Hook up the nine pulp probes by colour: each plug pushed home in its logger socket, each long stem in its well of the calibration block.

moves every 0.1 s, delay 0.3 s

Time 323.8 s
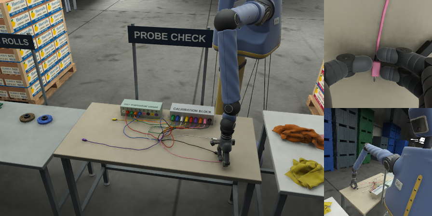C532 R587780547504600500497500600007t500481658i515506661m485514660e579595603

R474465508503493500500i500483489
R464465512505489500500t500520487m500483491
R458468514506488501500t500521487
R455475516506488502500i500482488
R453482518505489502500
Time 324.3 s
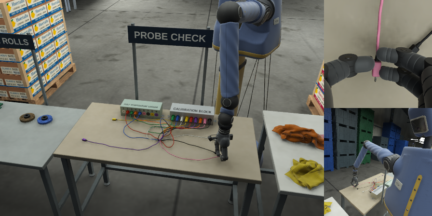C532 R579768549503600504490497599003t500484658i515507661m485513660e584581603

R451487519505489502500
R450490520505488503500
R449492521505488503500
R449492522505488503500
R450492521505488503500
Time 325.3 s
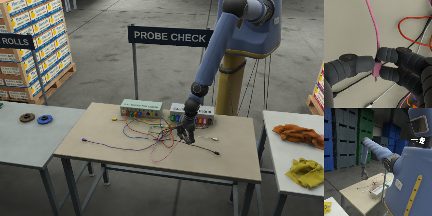C532 R526754569489597521449476583003t500484659i515507661m485513660e588579602

R451492523504488503500
R453494525504489504500
R456495529504489504500
R459495532504488504500
R462497537504488504500
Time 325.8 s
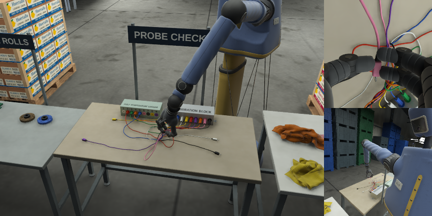C532 R499751581479594526434466567003t500484659i515507661m485513660e586586601

R466499541503488505500
R469500545503488505500
R472500547503488505500
R477503549503488505500
R486508549502489505500
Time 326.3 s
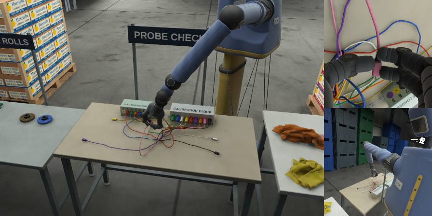C532 R477751600466590527424457548003t500484659i515507661m485513660e585591600

R493513549502489506500
R499518549502488506500
R501524547502488506500
R498530541502488506500
R494532533502490505500
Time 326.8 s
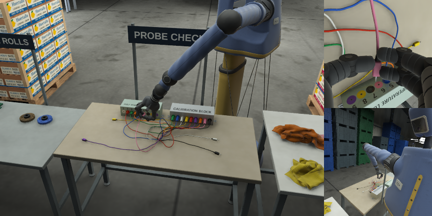C532 R468755626452585522420448529003t500484659i515507661m485513660e582598601

R492530523501492504500
R493520513500494503500
hold
R501499501
hold
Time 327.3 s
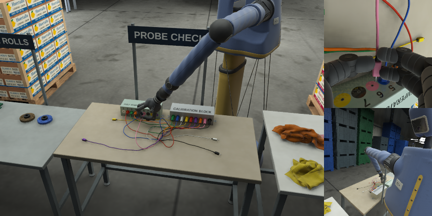C532 R465772643442580514421440512003t500484659i515507661m485513660e573611606

hold
hold
hold
R500499500
hold
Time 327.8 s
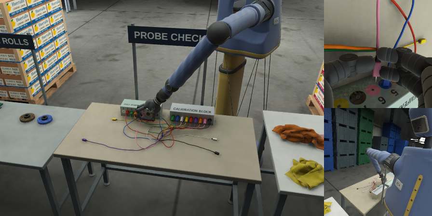C532 R465772643441580513421440511003t500484659i515507661m485513660e572611606

R501499500
hold
hold
R502498508499501500500
R504499514497502500500
R504499514
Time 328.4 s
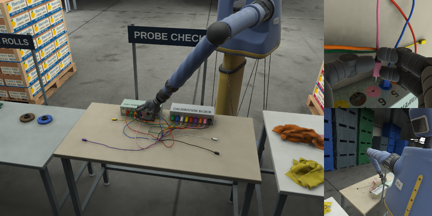C532 R465773643441580513421440511003t500484659i515507661m485513660e572611606

R504499511498501501500
R502498508
R502499507
R502499507
R502498508
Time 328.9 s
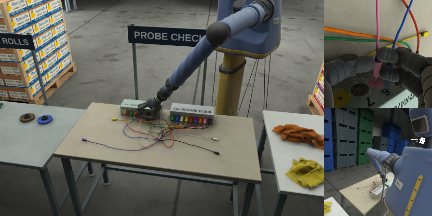C532 R466773649441580511422440515003t500484659i515507661m485513660e572612606

hold
hold
hold
R502499506
R503499509
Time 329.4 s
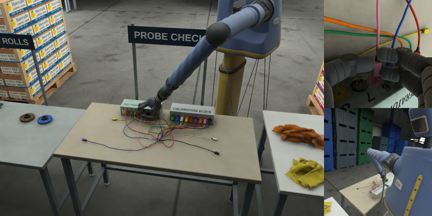C532 R466773650441580511422440515003t500484659i515507661m485513660e572612606

R503498511
R503498513
hold
Ri500481488m500481490
hold
hold
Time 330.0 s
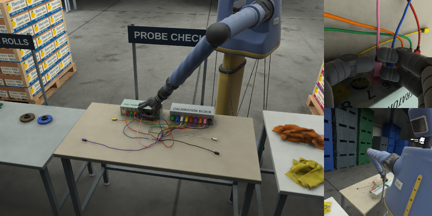C532 R467773652441580511422440515003t500484659i515507661m485513660e572612606

hold
R501499505t500519488i500484489m500484491
R500499502t500509494i500496494m500494495
Rt500496500i500510498m500505499
R500499502t500492501i500514498m500509499
Rt500491501i500516499m500510500
Rt500493500i500510501m500510501
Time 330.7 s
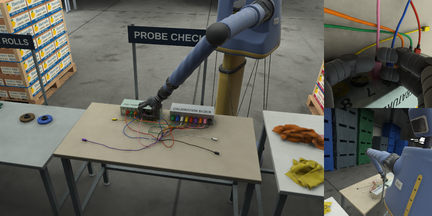C532 R467773652441580511422440515004t500484659i515508661m485514660e571612607

Rt500498499i500504501m500508501
R501497501
R505489497
R508480491499501499500
R507476481499505498500m500498500
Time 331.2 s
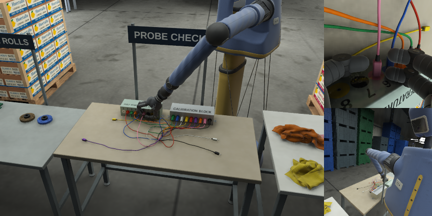C532 R467773652441580512422440515025t500475659i515523660m485524660e572612606

R504476472499509497500m500497500
R500474461499513496500m500496500
R499474454499517495500
R502475451498518494500
R506477452497518494500
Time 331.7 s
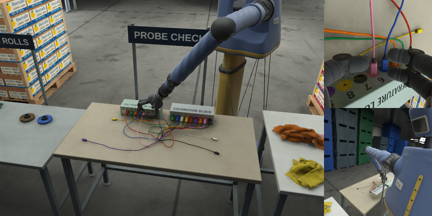C532 R469762642444582516422442523025t500476658i515523660m485524660e579602602

R512482453497518494500
R518487455497518495500
R524491455496518495500
R528494456496518495500
R532497458495518496500
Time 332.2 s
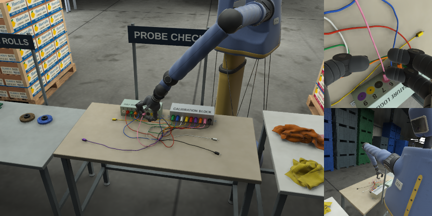C532 R473752616461588528429452551024t500476658i515523660m485522660e585592600

R534498461495518496500
R537499467495518496500
R540501472494518497500
R544504477494517498500
R547506481494517498500
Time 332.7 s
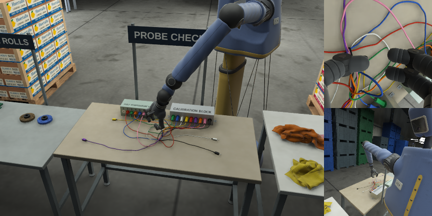C532 R490750593478592531448462576024t500476658i515523660m485522660e585586602

R549507484493518499500
R550508487493518499500
R552509488494518499500
R552508488493518499500
R552508488493517499500
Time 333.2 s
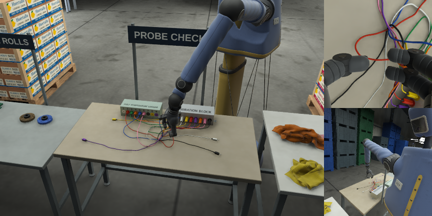C532 R515753581490596526476473593024t500476658i515523660m485522660e584579604

R551508488493517499500e496501502
R551508488494518499500
R552508488494518499500
R552508488493518499500
R552508488493517499500
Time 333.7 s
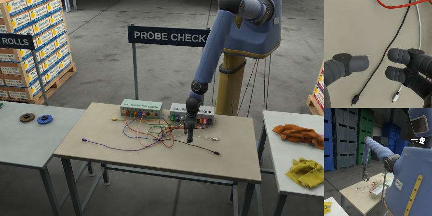C532 R544758573498599516508485598024t500476658i515523660m485522660e584573606

R552508488493517499500
R550508489494517499500
R542507491495515499500
R532505493496511500500
R518502497497506500500
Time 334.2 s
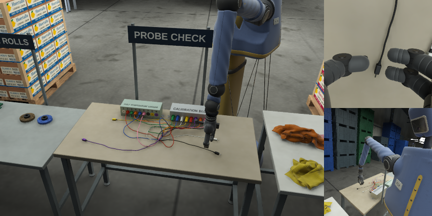C532 R572763565502600504540496591024t500476658i515523660m485522660e580574608

hold
hold
hold
hold
hold
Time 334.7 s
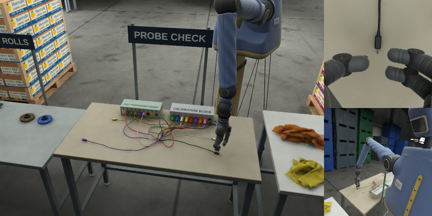C532 R584765562503600498553500585024t500476658i515523660m485522660e579575608

R499498502
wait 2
R500498502
hold
R499500502
R493510506
R487521509
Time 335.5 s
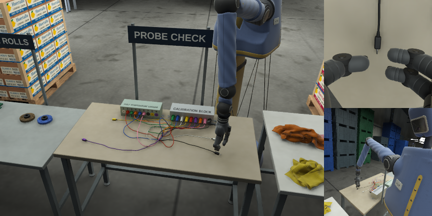C532 R584765562503600498552500585024t500476658i515523660m485522660e579575609

R487524508
R491521505t500503500i500496500m500496500
R496518504t500504500i500495500m500495500
R499515503t500504500i500495500m500495500
R501508502t500504500i500495500m500495500
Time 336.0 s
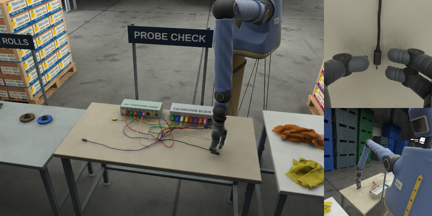C532 R579775565503600499552500585023t500476658i515522660m485522660e577584607

Rt500503500i500495500m500495500
Rt500503500i500495500m500495500
Rt500504500i500495500m500495500
Rt500499500i500495500m500498500
Ri500495500m500500499
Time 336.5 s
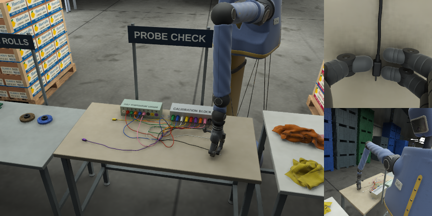C532 R579780565503600498552500585010t500482659i515514660m485514660e576588607

Ri500495500
Ri500495500
Ri500494500
Ri500494499
R499498501t500509496i500494496m500494498
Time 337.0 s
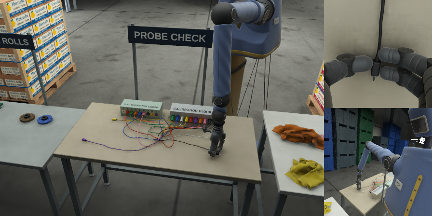C532 R579780565503600498553500585008t500480659i515508661m485514660e576588607

R498490501500499500500t500517491i500489492m500488494
R496479500501498499500t500523487i500485489m500483491
R485471496502494499500i500484488
R470470493503488498500i500483488m500483491
R459471492505484498500t500521487
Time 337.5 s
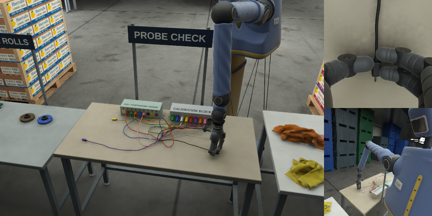C532 R578776565503600499551499586004t500483658i515506661m485513660e577584607

R455474494506483498500i500482488
R453479500506482499500m500482491
R451484506506482499500
R449487511506482500500
R448489514506482501500
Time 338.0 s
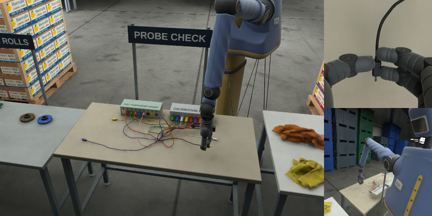C532 R557762562505599509525490596003t500484659i515507662m485513660e580577607

R449490515505483501500
R449490515506483501500
R449491515506482501500
R449491514506482500500
R450490516506483501500
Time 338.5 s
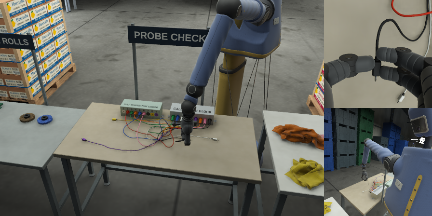C532 R529757569500598521492479597003t500484659i515507662m485513660e582581605

R452491518506483501500
R455491522505482502500
R458492527505482502500
R463493533505482503500
R465494538505482504500
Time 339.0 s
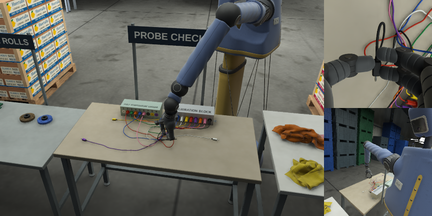C532 R502753578490595530461469587003t500484659i515507662m485513660e582589603

R469495542505482504500
R472496545505482504500
R473496546504482504500
R475497546504482505500
R482502548504483505500
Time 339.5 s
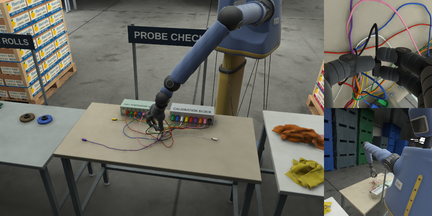C532 R483751599474591533437459565003t500484659i515507662m485513660e584592601

R490507548504483505500
R499514547504482505500
R506521546503482506500
R504528543502482506500
R499533538502482506500
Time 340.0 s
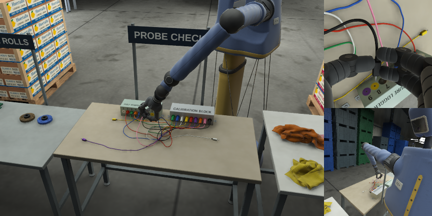C532 R474754624457586527423449538003t500484659i515507662m485513660e586595599

R495533530502485505500
R493528520501488504500
R494517511500493503500
R499506504500497501500
R501499501
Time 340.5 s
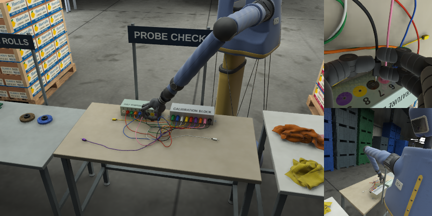C532 R473771641443580515420441513003t500484659i515507662m485513660e577607603

hold
hold
R502499508498501501500
R503499515496501501500
R503499515497501500500
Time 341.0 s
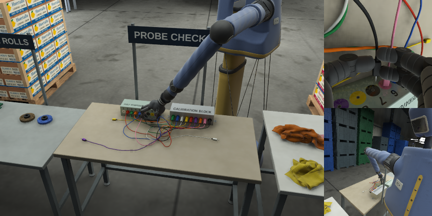C532 R472772642442580514421440511003t500484659i515507662m485513660e576609604

R503499512498501500500
R502499509
R502499508
R502499507
R501499507
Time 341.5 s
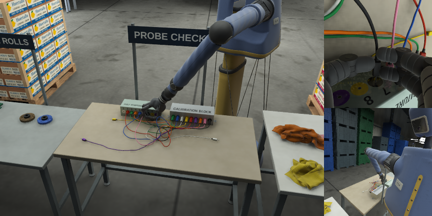C532 R473773648441580511421440515003t500484659i515507662m485513660e575610604

R501499506
hold
hold
R501499507
R502499510
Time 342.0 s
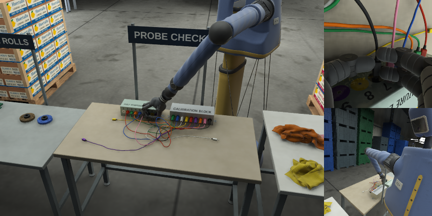C532 R474773649441580511421440515003t500484659i515507662m485513660e575610604

R502499511
R502499511
R502499511
hold
hold
hold
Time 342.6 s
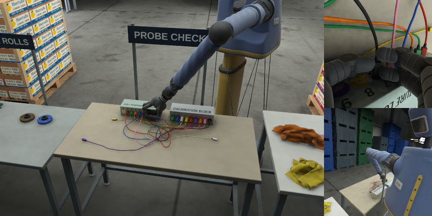C532 R474773651441580511421440514003t500484659i515507662m485513660e575610604

R501499506t500519488i500484489m500484491
R500499502t500509494i500496494m500494495
R500499502t500497499i500510498m500505499
Rt500492500i500514498m500509500
Rt500491500i500516499m500510500
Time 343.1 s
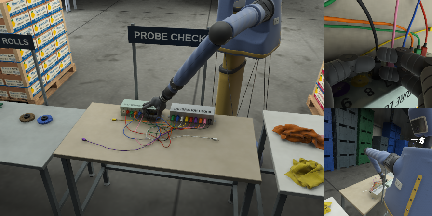C532 R474772651441580511421440514003t500484659i515507662m485513660e575610604

Rt500492501i500510501m500510501
Rt500498500m500508501
R501497501i500500501m500506501
R504489498
R507480493
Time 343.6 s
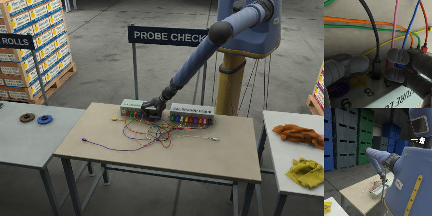C532 R474773651441580511421440514025t500475659i515523660m485523660e575610604

R506471486499500497500m500498500
R504466482498500493500m500496500
R506461479498501489500
R511459479498501487500
R523460481497500486500
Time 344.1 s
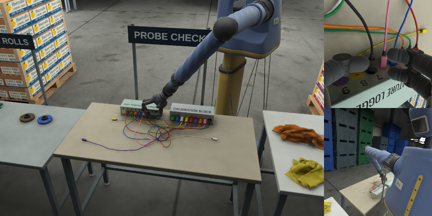C532 R476762645445583510419444515025t500476658i515522660m485525660e582602600

R535464485497500486500
R541466487497500485500e522480493
R542467487497501485500
R542468487497501485500
R542469487497500485500
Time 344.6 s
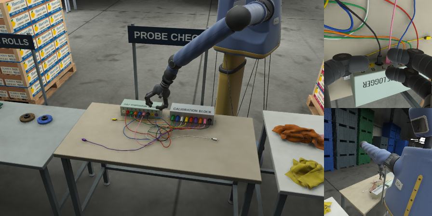C532 R491742635466594506408466518024t500476658i515522660m485522660e596588595

R541468487497500485500
R540469488498501485500
R534474490498500487500
R526480493498500490500
R514489497499500494500
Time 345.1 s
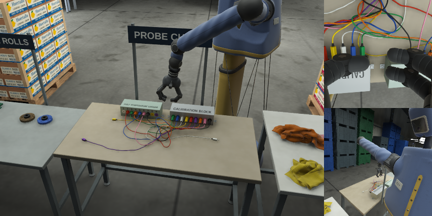C532 R513725627490600502403490520024t500476658i515522660m485522660e606575595

R504496500
R500499501
hold
hold
hold
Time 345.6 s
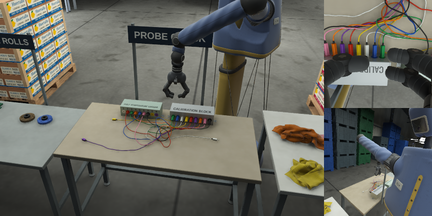C532 R521720625499600500402499520024t500476658i515522660m485522660e607571595

R501499502
hold
R500499502
R500499502
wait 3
B497500501
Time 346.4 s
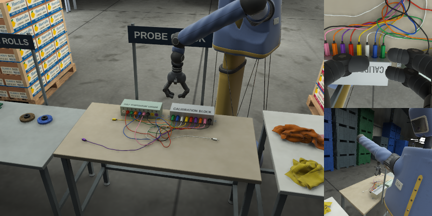C532 R521720625500600500402500520024t500476658i515522660m485522660e607571596

B494500503
B491500504
B487500505
B484500506
B481500507
B478500508
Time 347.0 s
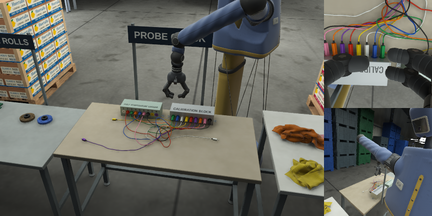C532 R520720626500600500402499519024t500476658i515522660m485522660e606571597

B474500510
B471499512
B469499513
B466500513
B463500514
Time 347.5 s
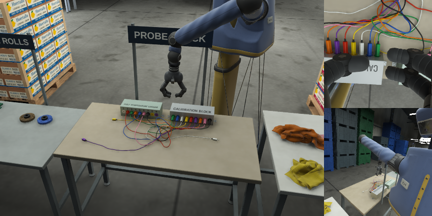C532 R515720628500600500401499516024t500476658i515522660m485522660e602571602

B460499516
B457499517
B455499517
B452499518
B450499520
